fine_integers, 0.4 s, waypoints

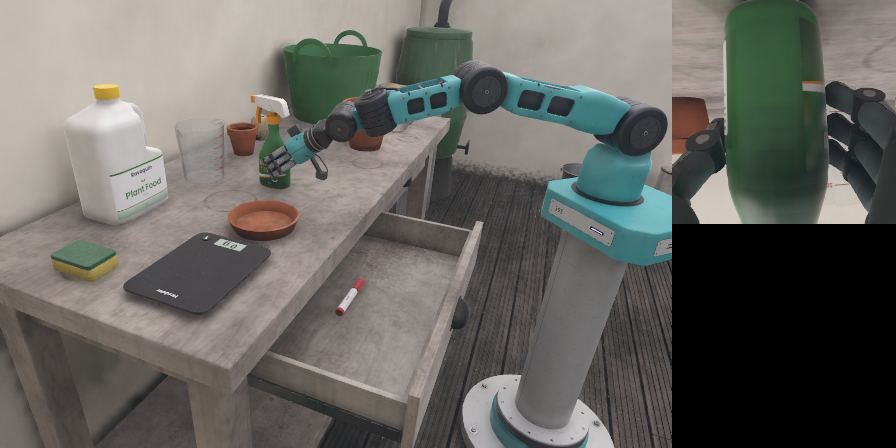R 777 -336 940, 55 -59 -59, 72 69 -1, 49, tips 0 -35 122, 19 28 123, 0 29 123, -19 27 123. Camera 1063 767 1361, -34 -82 -46, -93 36 3
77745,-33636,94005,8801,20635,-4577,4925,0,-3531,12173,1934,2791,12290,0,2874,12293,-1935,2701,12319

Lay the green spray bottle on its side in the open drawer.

77723,-33584,94258,8798,20632,-4573,2985,0,-422,11258,1935,963,11885,0,1080,11885,-1935,907,11908
